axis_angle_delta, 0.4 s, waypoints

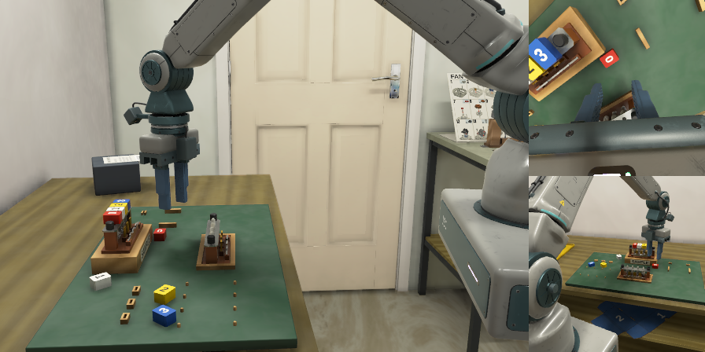R 641 -54 91, 0 0 -100, -32 -95 0, 38. Base. Camera 347 778 354, 15 -96 -25, -99 -15 0

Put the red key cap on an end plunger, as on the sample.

position: 2.7 0.2 -2.0; rotation: 0.00 -0.01 1.00 27.5
base: 0.0 0.0 0.0
